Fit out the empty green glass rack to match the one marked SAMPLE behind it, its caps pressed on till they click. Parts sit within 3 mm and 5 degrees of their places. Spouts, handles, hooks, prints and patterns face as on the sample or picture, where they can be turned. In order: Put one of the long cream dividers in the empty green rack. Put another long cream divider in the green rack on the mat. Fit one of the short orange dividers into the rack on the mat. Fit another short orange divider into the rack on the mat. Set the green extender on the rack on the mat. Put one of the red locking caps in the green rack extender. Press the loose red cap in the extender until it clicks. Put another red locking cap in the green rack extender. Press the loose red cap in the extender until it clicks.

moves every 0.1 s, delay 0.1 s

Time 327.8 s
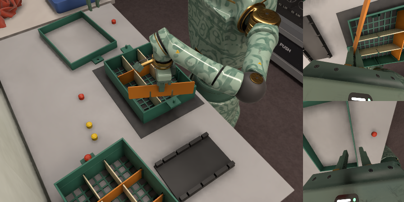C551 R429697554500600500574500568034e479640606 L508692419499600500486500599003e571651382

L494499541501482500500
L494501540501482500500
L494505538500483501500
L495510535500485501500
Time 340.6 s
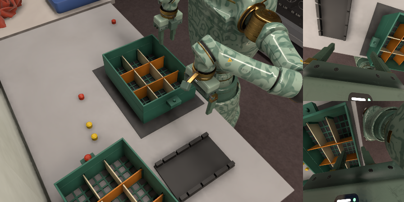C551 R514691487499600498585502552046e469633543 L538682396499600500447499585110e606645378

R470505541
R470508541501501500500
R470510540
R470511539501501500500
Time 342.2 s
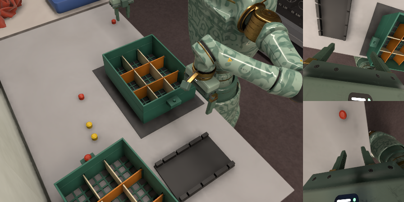C551 R463712554500600498588501548046e491650621 L538682396499600500447499585110e606645378

R474516535
R478514530
R483510523
R490508515
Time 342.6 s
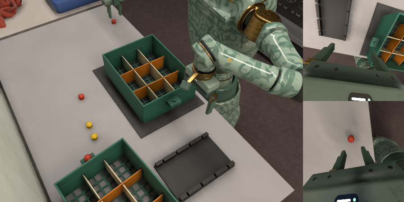C551 R451719569500600498588501547046e496652625 L538682396499600500447499585110e606645378

R496507507
R499505502
hold
R501500500
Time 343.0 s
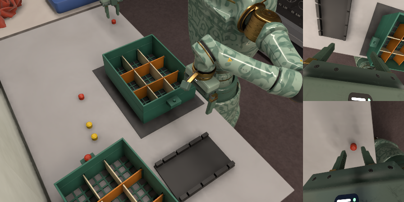C551 R448722573500600498588501547046e497653626 L538682396499600500447499585110e606645378

hold
hold
R501507500
R501515500501501500500
R500518500
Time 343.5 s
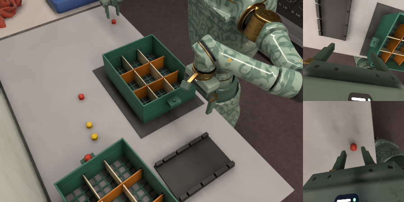C551 R449723573500600499588501547046e497653626 L538682396499600500447499585110e606645378

R500517500
R501514500
R501510500
R500505500
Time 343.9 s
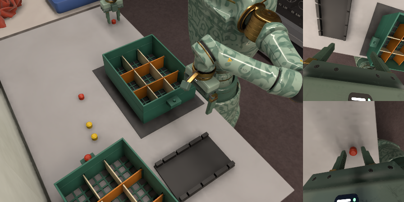C551 R449731573500600499589500546046e495654624 L538682396499600500447499585110e606645378

hold
hold
R501499500500500500460
R501499500500500500460
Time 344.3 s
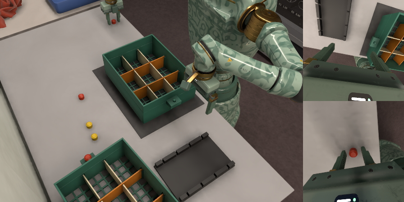C551 R449732573500600499589500546046e494654624 L538682396499600500447499585110e606645378

R500499500500500500466
hold
hold
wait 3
R501487499
